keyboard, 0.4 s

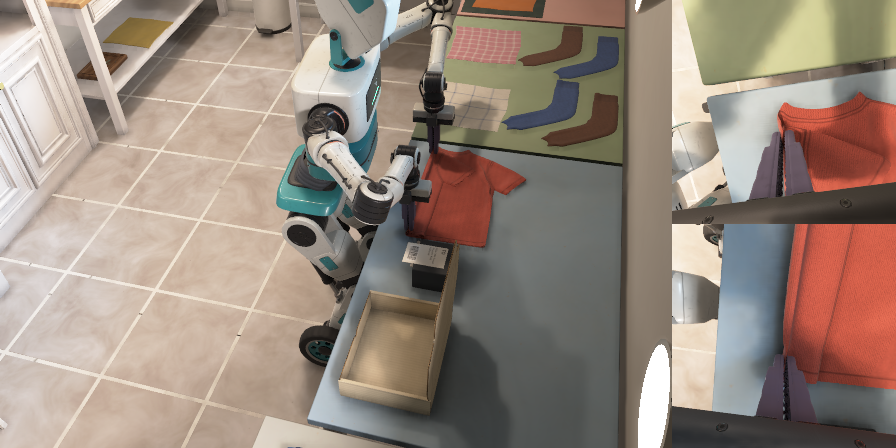R 121 1426 1462, 3 100 -1, 96 -3 -29, 3. L 232 1425 1820, 3 100 -1, 96 -3 -29, 5. Base. Camera 1452, -5 69 72, 100 7 0

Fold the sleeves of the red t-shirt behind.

R> a2 w1 x3 L> a2 f1 z2
